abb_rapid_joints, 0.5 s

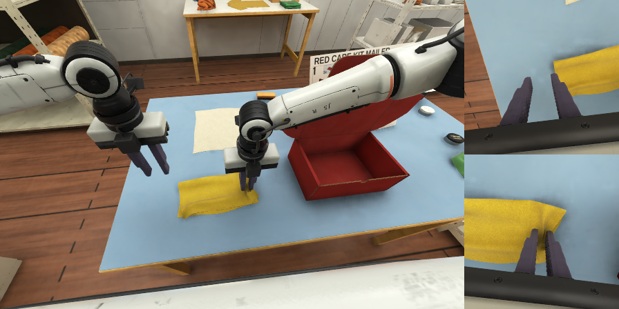R joints 102 22 -118 109 -87 65 -98, 390 -77 15, 0 -1 -100, 3 -100 1, 14. L joints 93 44 -90 114 93 -91 72, 409 166 113, 0 0 -100, 4 -100 0, 35. Torso joints 325. Base. Head -6 52. Camera 145 -7 487, 62 -6 -78, -10 -100 0
T_ROB_R: MoveAbsJ [102.2,22.4,-118.1,109.4,-86.8,64.6,-98.4], vmax, fine, tool0;
T_ROB_R: g_MoveTo 14.1;
T_ROB_L: MoveAbsJ [93.4,43.7,-89.8,113.7,93.2,-91.4,72.2], vmax, fine, tool0;
T_ROB_L: g_MoveTo 34.8;
Set_torso [324.5];
Set_base [0.0,0.0,0.0];
Set_head [-5.6,51.7];

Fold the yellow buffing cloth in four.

T_ROB_R: MoveAbsJ [101.9,22.5,-118.2,109.2,-86.8,64.4,-98.8], vmax, fine, tool0;
T_ROB_R: g_MoveTo 0.0;
T_ROB_L: MoveAbsJ [93.4,43.6,-89.8,113.6,93.2,-91.4,72.2], vmax, fine, tool0;
Set_base [-0.1,0.0,0.0];
